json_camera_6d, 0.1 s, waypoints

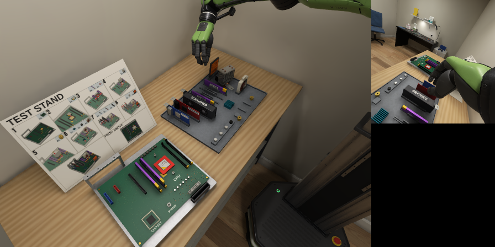R 76 -246 838, 8 84 54, -51 50 -70, 13, tips 15 33 124, 24 61 125, 6 60 125, -10 40 66. Base. Camera 730, 0 -63 -78
{"arm": {"position": [0.076, -0.246, 0.838], "rotation": [0.857, 0.222, -0.464, -0.509, 0.502, -0.700], "gripper": 0.013, "thumb": [0.015, 0.033, 0.124], "index": [0.024, 0.061, 0.125], "middle": [0.006, 0.060, 0.125], "ring": [-0.010, 0.040, 0.066]}, "base": [0.000, 0.000, 0.000]}

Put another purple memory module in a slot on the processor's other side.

{"arm": {"position": [0.076, -0.218, 0.874], "rotation": [0.858, 0.219, -0.464, -0.507, 0.501, -0.701], "gripper": 0.012, "thumb": [0.015, 0.033, 0.124], "index": [0.024, 0.061, 0.126], "middle": [0.006, 0.061, 0.125], "ring": [-0.010, 0.040, 0.066]}, "base": [0.000, 0.000, 0.001]}
